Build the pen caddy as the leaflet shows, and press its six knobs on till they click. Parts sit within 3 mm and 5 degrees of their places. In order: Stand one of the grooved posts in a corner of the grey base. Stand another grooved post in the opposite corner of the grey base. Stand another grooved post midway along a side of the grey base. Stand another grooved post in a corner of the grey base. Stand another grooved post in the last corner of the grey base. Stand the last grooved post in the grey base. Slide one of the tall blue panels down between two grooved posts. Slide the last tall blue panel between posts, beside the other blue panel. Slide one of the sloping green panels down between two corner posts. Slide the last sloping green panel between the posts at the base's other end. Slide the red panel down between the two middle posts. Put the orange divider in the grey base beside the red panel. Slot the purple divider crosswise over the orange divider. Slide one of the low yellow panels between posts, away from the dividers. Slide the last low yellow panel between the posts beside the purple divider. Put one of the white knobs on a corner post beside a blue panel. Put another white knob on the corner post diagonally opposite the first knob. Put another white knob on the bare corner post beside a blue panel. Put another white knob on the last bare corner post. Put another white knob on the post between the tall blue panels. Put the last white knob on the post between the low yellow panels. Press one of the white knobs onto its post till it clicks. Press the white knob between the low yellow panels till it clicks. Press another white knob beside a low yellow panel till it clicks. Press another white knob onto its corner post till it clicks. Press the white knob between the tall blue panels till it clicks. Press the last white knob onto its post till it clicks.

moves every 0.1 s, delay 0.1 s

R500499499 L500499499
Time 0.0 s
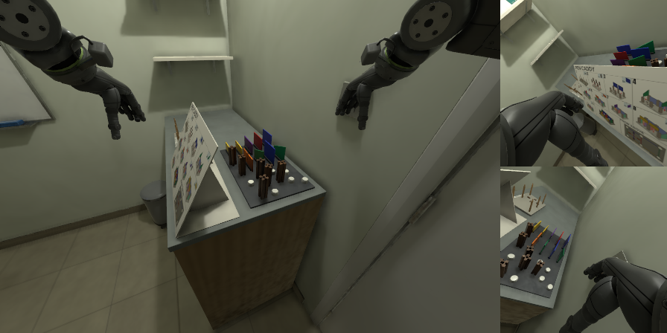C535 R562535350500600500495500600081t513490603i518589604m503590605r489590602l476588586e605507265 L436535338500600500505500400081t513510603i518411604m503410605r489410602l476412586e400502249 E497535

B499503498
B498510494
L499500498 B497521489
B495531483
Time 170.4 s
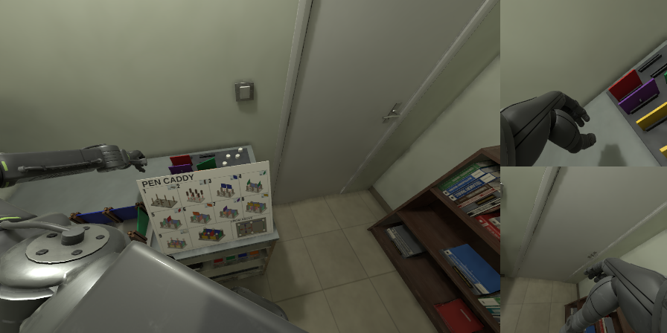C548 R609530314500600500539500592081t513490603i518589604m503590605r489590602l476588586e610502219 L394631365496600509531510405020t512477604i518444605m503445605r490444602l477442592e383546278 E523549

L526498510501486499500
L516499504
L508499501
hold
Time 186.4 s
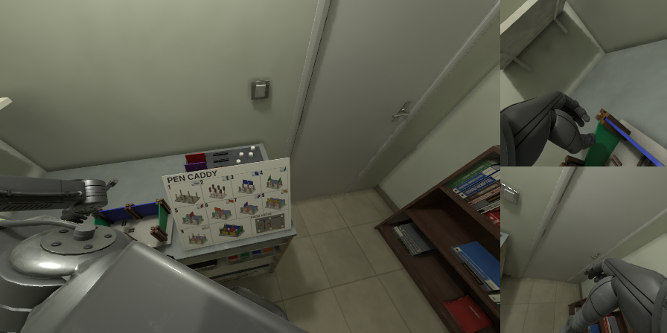C548 R609530314500600500539500592081t513490603i518589604m503590605r489590602l476588586e610502219 L366636315484599498598515491020t512477604i518445605m504445605r490444602l477443592e382536271 E523549

L535498562500525499500
L536499563501525499500
L538500562501526498500
L539500561501526498500
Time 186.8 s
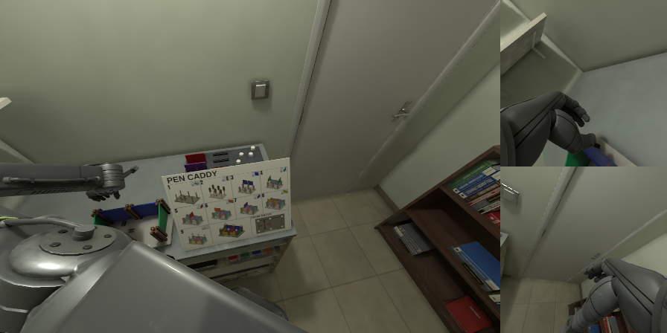C549 R609530314500600500539500592081t513490603i518589604m503590605r489590602l476588586e610502219 L377635334486599501593514465020t512477604i518445605m504445605r490444602l477443592e382542276 E523549

L541500559501526498500
L543500558501525499500
L545501557501525499500
L547501556501525499500
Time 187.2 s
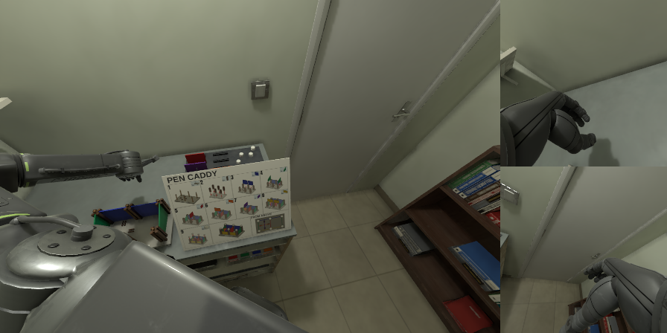C548 R609530314500600500539500592081t513490603i518589604m503590605r489590602l476588586e610502219 L390635355489599505579512441020t512477604i518445605m504445605r490444602l477443592e384549284 E523549

L549501555500526499500
L551501554500526499500
L552502552500526499500
L554502551500525498500e524527531
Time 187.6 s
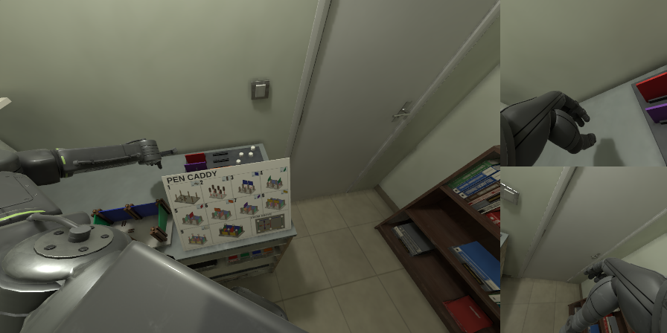C549 R609530314500600500539500592081t513490603i518589604m503590605r489590602l476588586e610502219 L406635373491599507560511420020t512477604i518445605m504445605r490444602l477443592e389559293 E523549

L554502550500525498500e528523534
L554502550501525498500
L550506545501523499500
L543511538501519499500
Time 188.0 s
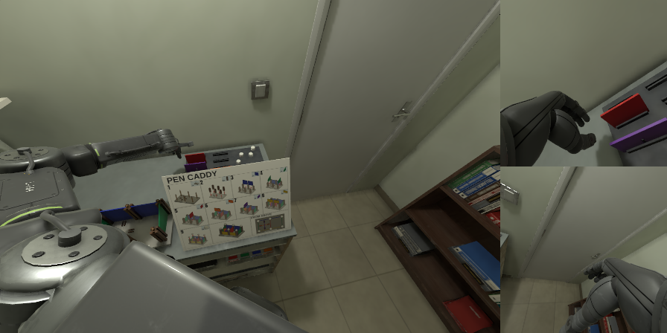C549 R609530314500600500539500592081t513490603i518589604m503590605r489590602l476588586e610502218 L423636390496600508535509407020t512477604i518445605m504445605r490444602l477443592e397567303 E523549

L529518525501513500500
L515521512
L505517503501503500500
hold
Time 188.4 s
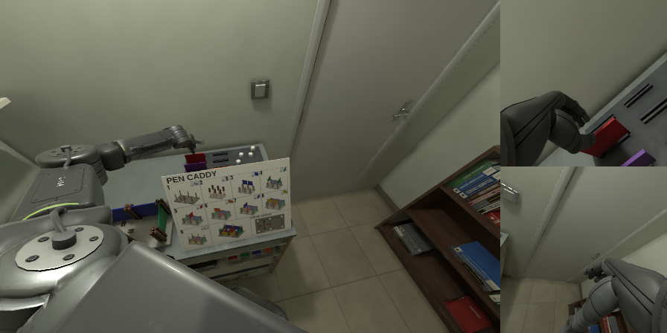C549 R609530313500600500539500592081t513490603i518589604m503590605r489590602l476588586e610502218 L434641400497600509519509402020t512477604i518445605m504445605r490444602l477443592e405573310 E523549

hold
hold
hold
L501504499
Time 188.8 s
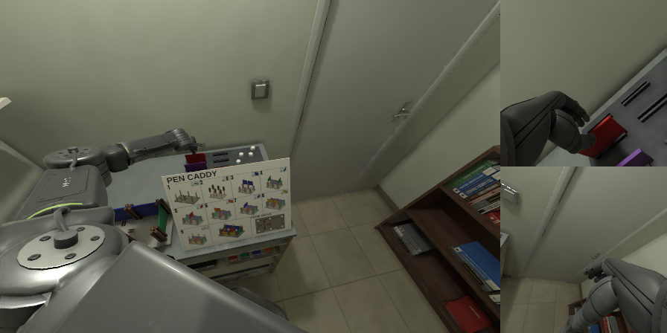C549 R609529314500600500539500592081t513490603i518589604m503590605r489590602l476588586e610502218 L434644400498600510518510402020t512477604i518445605m504445605r490444602l477443592e406574311 E523549

L501508500
L501513500
L501516499
L501515499
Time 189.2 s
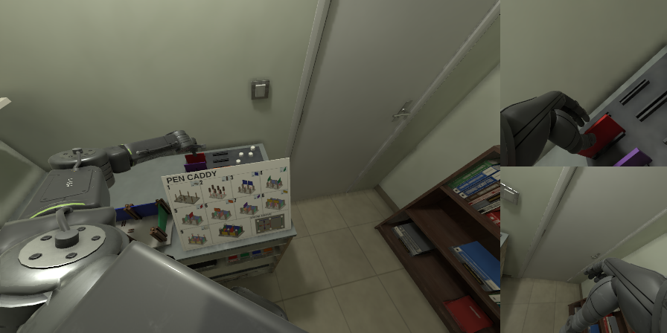C549 R609529314500600500539500592081t513490603i518589604m503590605r489590602l476588586e610502218 L434647401498600510518510402020t512477604i518445605m504445605r490444602l477443592e407575311 E523549

L500511498
L500506498
hold
hold
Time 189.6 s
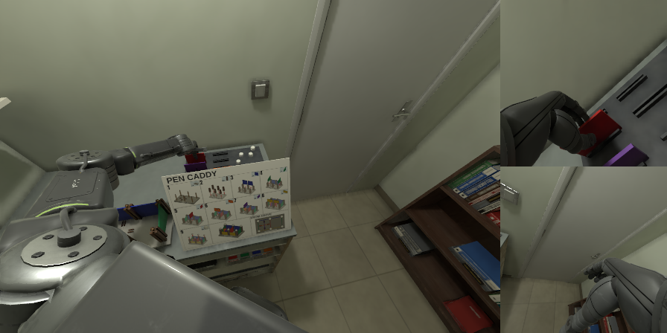C549 R609529314500600500539500592081t513490603i518589604m503590605r489590602l476588586e610502218 L434651400498600510518510402020t512477604i518445605m504445605r490444602l477443592e409577311 E523549

hold
L501499499t500498500i500503500m500503500r500503500l500503500
L501500499t500495500i500506500m500505500r500505500l500505500
Lr500505500l500505500
Lt500496500i500506500m500505500r500505500l500506500
Lt500496500i500506500m500505500r500505500l500506500
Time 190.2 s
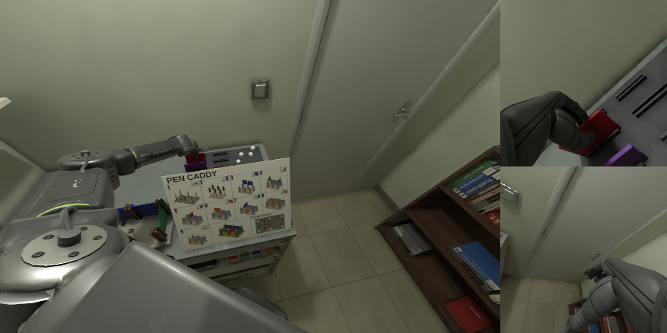C549 R609529314500600500539500592081t513490603i518589604m503590605r489590602l476588586e610502218 L434651400498600510518510402012t513474604i518449606m504449605r490448602l477447592e409578311 E523549

Li500506500m500505500r500505500l500506500
Lt500496501i500506500m500505500r500505500l500506500
Lt500496500m500505500r500505500
L500498499t500499500m499500500r500505500l500504500
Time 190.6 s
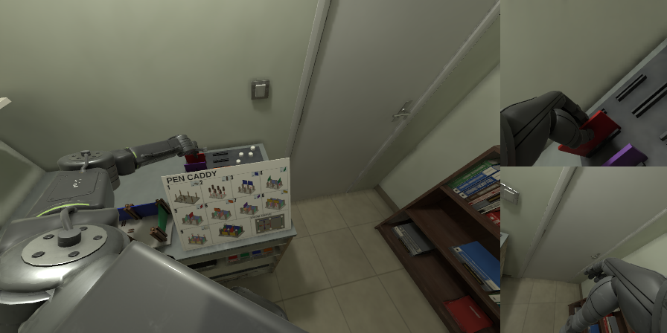C549 R609529314500600500539500592081t513490603i518589604m503590605r489590602l476588586e610502218 L434651400498600510518510402003t513470605i518455606m504454605r490454602l477454592e409578311 E523549

L500496499t501488495i499508497m500502498r500506500l500504499
L500488499t503476489i499513494m500505497r500504498
L500477498t504468482i498517491m501507495r501505497l501502499
L499462496501501499500t504469483i498515492m500506497r501506497
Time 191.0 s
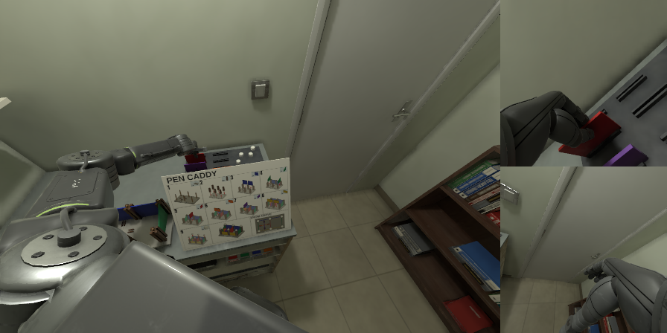C549 R609529314500600500539500592081t513490603i518589604m503590605r489590602l476588586e610502218 L434650400498600510518510402000t513470605i518458605m504457604r489458603l476458592e409577311 E523549

L497453492501503500500t504469483i496516492m500506497r501504498
L492456482500509500500i497519491m500507497
L487466471500515500500t503472485i498521490
L482477461500520500500i498523489
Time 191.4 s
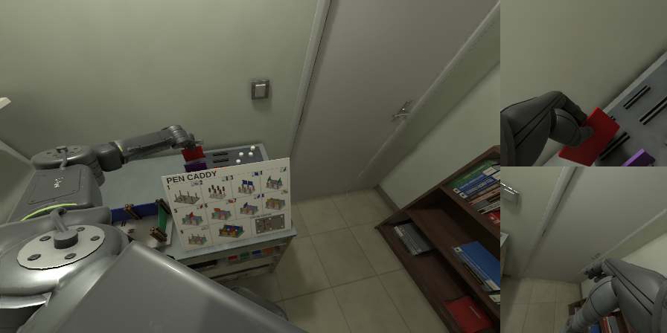C549 R609529313500600500539500592081t513490603i518589604m503590605r489590602l476588586e610502218 L433637399498599511515511402000t514466603i517455606m503457604r490460602l477459591e402571308 E523549

L479483456500523500500
L478486453499524500500
L478488452499525499500
L479488452499525499500
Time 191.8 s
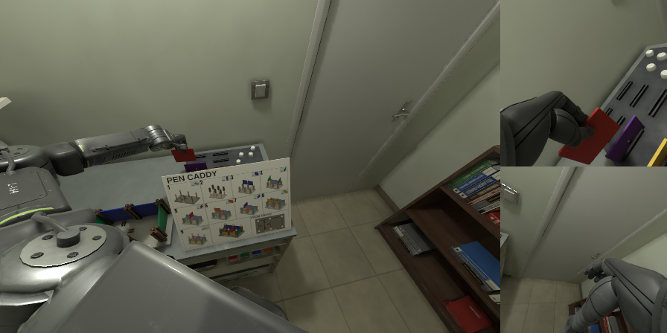C549 R609529314500600500539500592081t513490603i518589604m503590605r489590602l476588586e610502218 L427631386500599511491511401000t514467604i518456606m503458604r490459602l477459591e391561297 E523549

L479488452499525499500
L478488452500525500500
L477487453500525500500e487475464
L477487454501525500500t502471484i497521489r500502499
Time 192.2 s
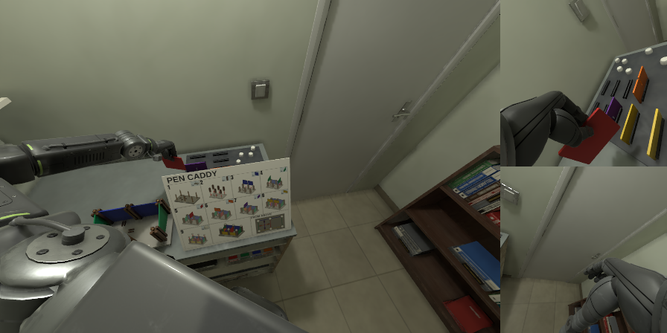C549 R609529314500600500539500592081t513490603i518589604m503590605r489590602l476588586e610502219 L421627371504600509464509407000t514467604i518456606m503458604r490459602l477459591e385550285 E523549

L478487454500525500500
L478487454500525499500
L479487453500525499500
L480487453500525498500
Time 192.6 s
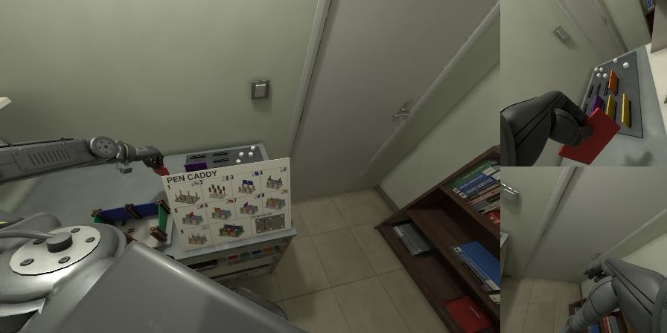C548 R609529314500600500539500592081t513490603i518589604m503590605r489590602l476588586e610502219 L413623356505600508440509421000t514467604i518456606m503458604r489459602l477459591e381546272 E523549

L480488453500525499500
L479488453500525499500t501472484
L479488453500526500500
L478488453499526500500
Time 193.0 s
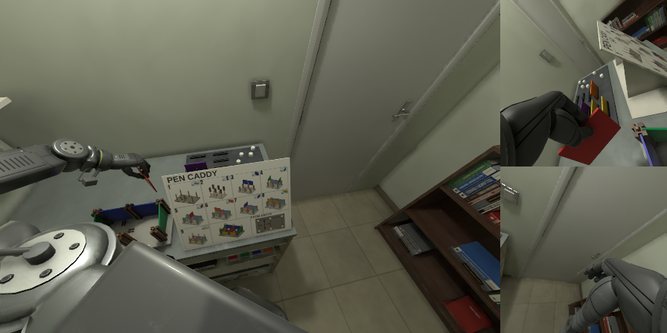C548 R609529314500600500539500592081t513490603i518589604m503590605r489590602l476588586e610502219 L407619341508599507420510440000t514467604i518456606m503458604r489459602l477459591e379546260 E523549

L478488453499525500500
L478488453499525500500
L478488453499525500500
L478489453499525500500t501473486m501508496r501503499
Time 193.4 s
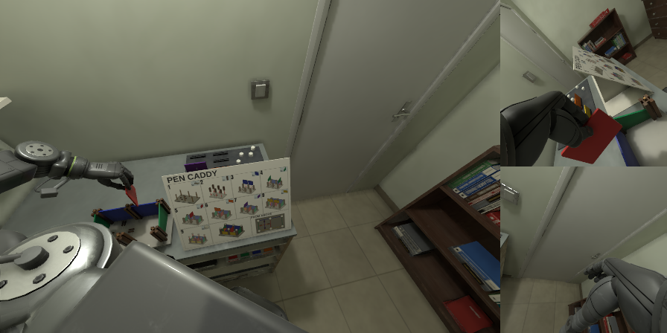C548 R609529314500600500539500592081t513490603i518589604m503590605r489590602l476588586e610502219 L400615327509599504407510465000t514467603i518456606m503457605r489459602l477459591e379546251 E523549

L479492455499524500500e502491488
L484506465499519500500e501491498
L489520476499513500500e500495505
L494528487e499501509
